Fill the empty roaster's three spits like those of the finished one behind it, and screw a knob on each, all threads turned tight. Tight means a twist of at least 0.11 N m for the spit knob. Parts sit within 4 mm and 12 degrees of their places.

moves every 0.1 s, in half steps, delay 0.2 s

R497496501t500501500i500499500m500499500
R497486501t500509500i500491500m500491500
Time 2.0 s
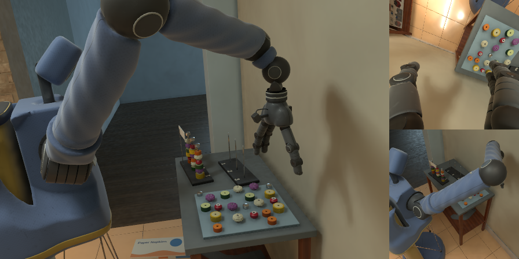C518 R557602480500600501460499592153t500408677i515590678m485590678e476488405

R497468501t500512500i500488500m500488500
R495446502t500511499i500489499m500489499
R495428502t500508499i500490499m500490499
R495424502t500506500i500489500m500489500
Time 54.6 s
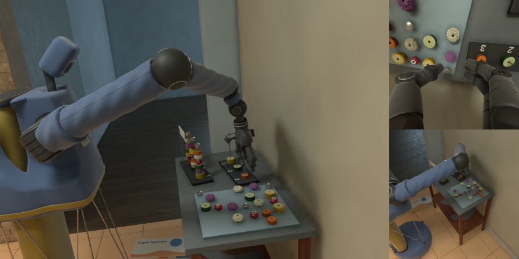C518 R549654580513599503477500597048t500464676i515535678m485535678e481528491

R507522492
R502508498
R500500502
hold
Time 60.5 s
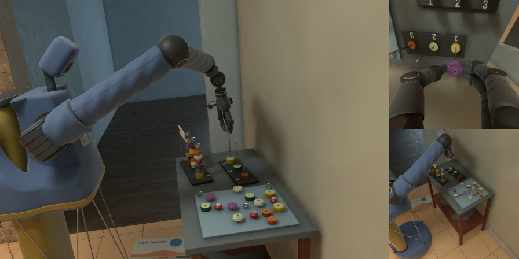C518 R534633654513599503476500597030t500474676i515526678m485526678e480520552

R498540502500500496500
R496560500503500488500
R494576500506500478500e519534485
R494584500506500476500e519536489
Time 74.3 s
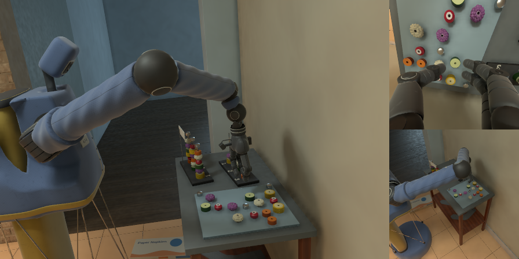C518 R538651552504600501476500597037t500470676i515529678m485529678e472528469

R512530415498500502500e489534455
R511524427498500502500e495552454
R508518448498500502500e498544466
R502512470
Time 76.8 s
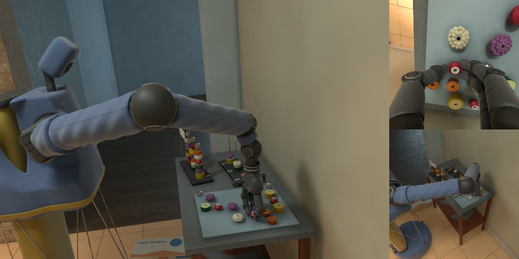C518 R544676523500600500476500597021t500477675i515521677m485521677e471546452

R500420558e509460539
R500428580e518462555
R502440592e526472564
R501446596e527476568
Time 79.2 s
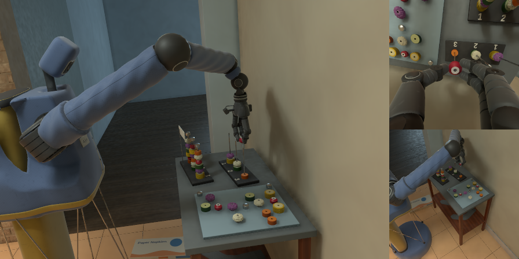C518 R546630606500600500476500597021t500477675i515521678m485521677e481518518

hold
R498508502
R500518502
R502522502
R500520502
R498524502
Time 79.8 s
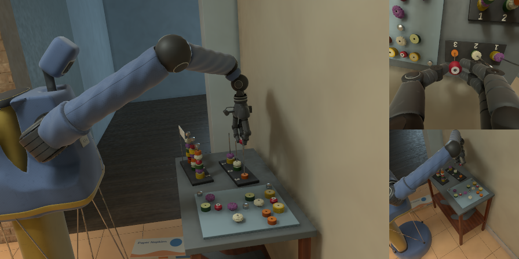C518 R546632606500600500476500597021t500477675i515521678m485521677e482520518

R496534500500498496500
R496548500503498486500
R496556500506500474500e507526452
R494558498508500466500e506524448
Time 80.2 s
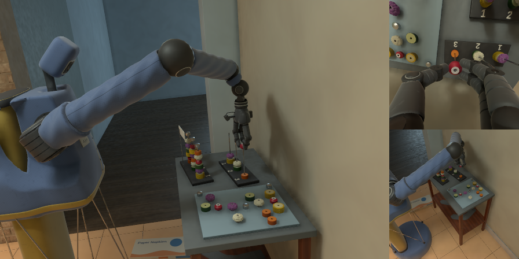C518 R546639606501600500475500597021t500477675i515521678m485521678e484524518

R492560499508500466500e507530452
R494564502508500472500i500494498e510536465
R498566502505500480500
R500568502503500490500
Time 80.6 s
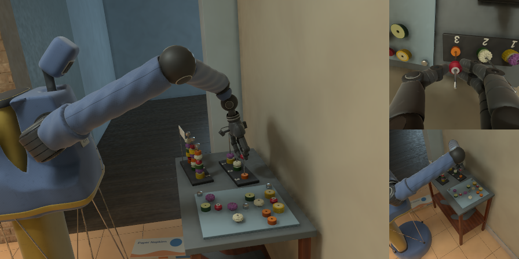C518 R545652606522597505475501597021t500478675i515521678m485521678e485528508

R500564502
R500548500
R498526500t500505499i500495499m500496499e506516502
R498510500t500501500i500498500m500499500e504508502
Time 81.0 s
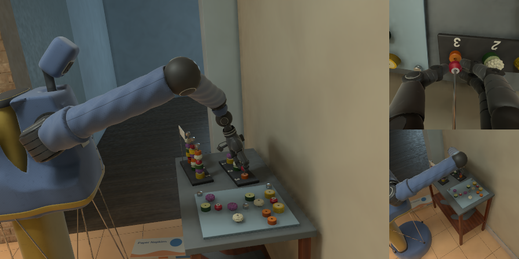C518 R546667606530595507476500597021t500478675i515521677m485521678e489538506

Rt500499500i500501500m500501500
R500500502t500498500i500502500m500502500
Rt500497500i500503500m500503500
Rt500496500i500503500m500504500
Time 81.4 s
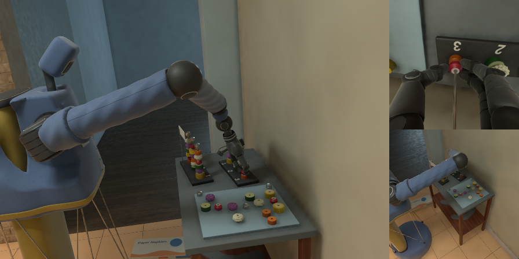C518 R545671606530595508476500597023t500477676i515522677m485522678e489539506

Rt500498500i500503500
hold
Rt500499500m500502500
Rt500498500i500501500m500502500
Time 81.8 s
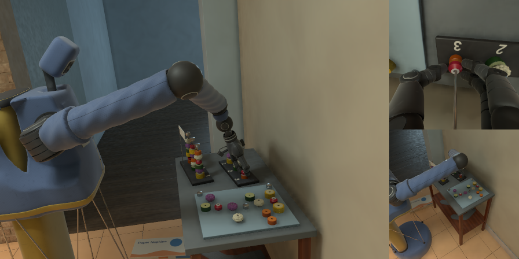C518 R546671606530595508476500597031t500473676i515526677m485526678e489539506

Rm500502500
Rt500498501
Ri500501501
R498494502
R498474502
R498450502
R494422500500500502500e482460493
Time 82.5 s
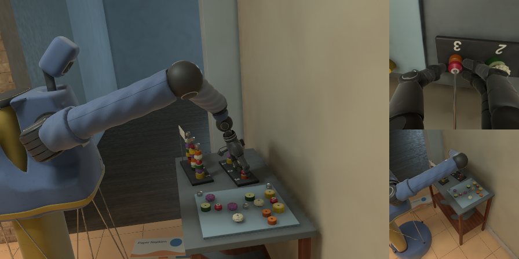C518 R546671606530595508476500597036t500470677i515528678m485528678e489539506

R492402499498500506500e476446494
R488394499497500512500e476446500
R484394499495500518500t500496500i500504500m500504500e478448506
R480396495495500520500t500494500i500506500m500506500e477452508
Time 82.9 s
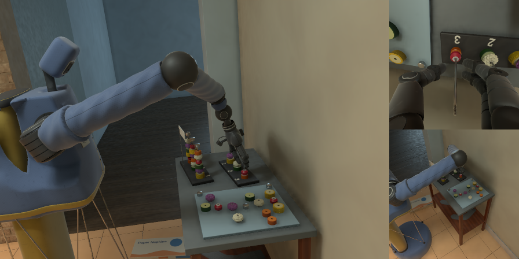C518 R545656605529595507475500597036t500470677i515529678m485528678e485530505

R475402486495500520500e476454502
R459436457495496514500m500503500e476468466
R445476432498494506500e477484430
R439510420500492502500e480502412
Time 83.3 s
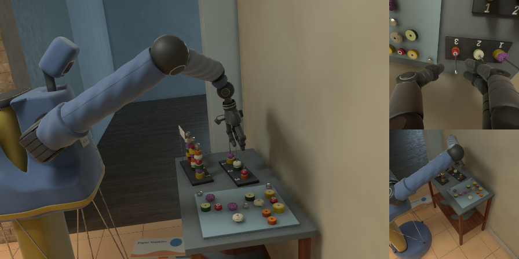C518 R540634603516599504475500597046t500465677i515533679m485533678e479518504

R439532422500490502500e484516415
R443544426498490502500e485522421
R445546430498490502500e485526423
R443546430500490502500e482528419
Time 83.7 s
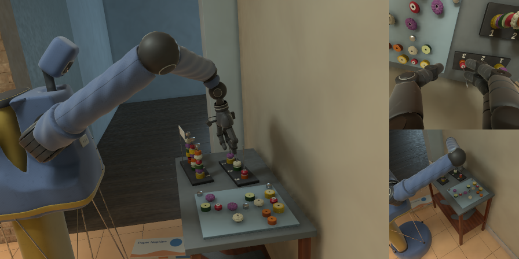C518 R528634587514599505469500595048t500464677i515534679m485534678e474516486

R443548428500490502500e479530420
R443548426500490500500e477532424
R443548426498490500500
R443546428498492502500
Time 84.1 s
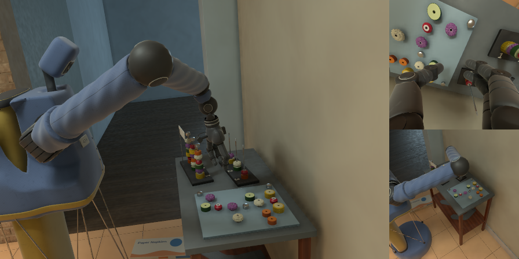C518 R516645570513599506462500592048t500464677i515534679m485534678e469522469

R445546430500492502500
R450542438500492502500e471534432
R458534447500492502500e472526444
R470522466498494500500
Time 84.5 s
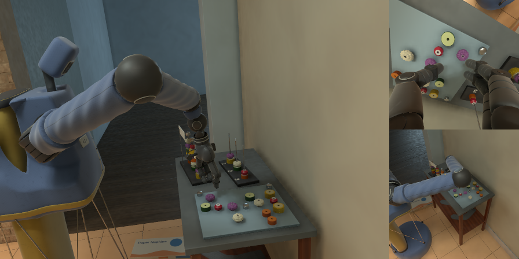C518 R504656553513599507455500589048t500464677i515534679m485534678e463529452

R481512479
R490504493
R496500500
hold
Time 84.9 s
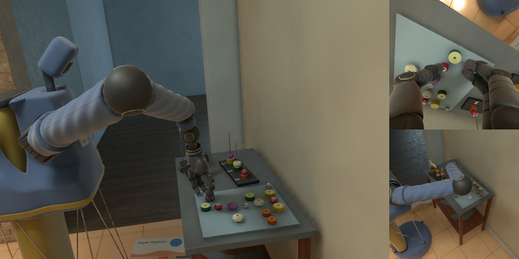C518 R497662544513599507451500587048t500464677i515534679m485534678e459533443

hold
hold
R498516502
R498538502
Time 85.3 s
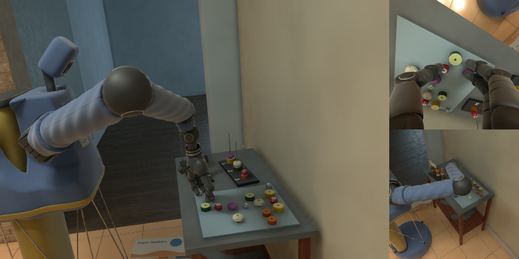C518 R497663544512599506452500587048t500464677i515534679m485534678e459533443

R498548500e517552489
R496548500t500505500i500495500m500496500e515566483
R496538500t500512500i500487500m500488500e511552487
R496524502t500512500i500487500m500488500
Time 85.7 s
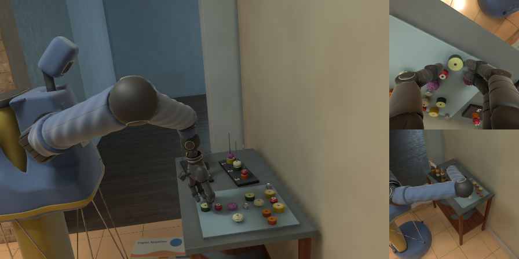C518 R497671544512599506452500588047t500464677i515534679m485534678e462539443

R498508504t500512500i500488500m500488500
Rt500503499i500499499m500499499
Rt500507497i500497498m500498498
Rt500510495i500495497m500495497
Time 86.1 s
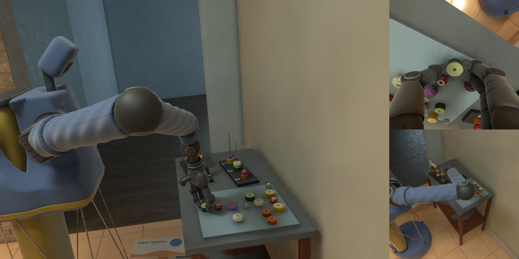C518 R497675544512599507452500588031t500472678i515525680m485526679e464545442

hold
Rt500509497i500494498
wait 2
R498476504
R499452508
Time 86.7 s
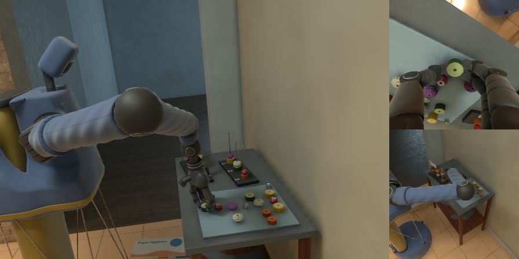C518 R497676544512599507452500588031t500473676i515526678m485527678e464546442

R506434530e499462518
R516430555500504500500e513454543
R525440578500506500500e530460564
R530454590500506500500e539470577
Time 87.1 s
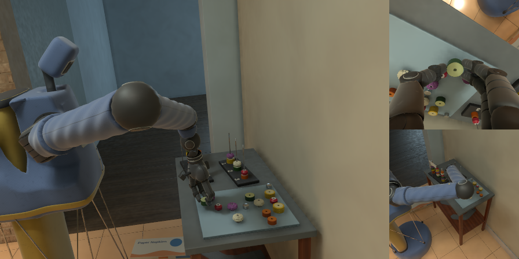C518 R498667546513599507452500587031t500473676i515526678m485527678e463541444

R530460594500506500500e540476583
R530462592500506500500e536478583
R530460594500506500500e532476584
R528460594500506500500e530480584
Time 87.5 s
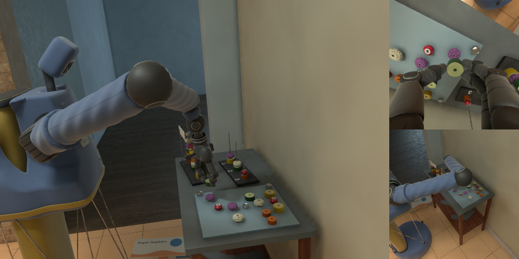C518 R504657565512599506456500590031t500473676i515526678m485527678e471532461

R528460594500506498500e526484582
R530462592500506498500e522484582
R530462594502506498500e520486584
R530460594502508498500e518488583
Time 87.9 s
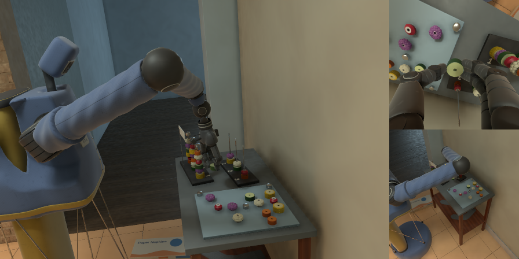C518 R511648586512599505460500592031t500473676i515526678m485527678e477526481

R528460594500508498500e516490589
R528460594500506498500e512490589
R530462594500506498500e508490589
R530462592500506498500e506492589
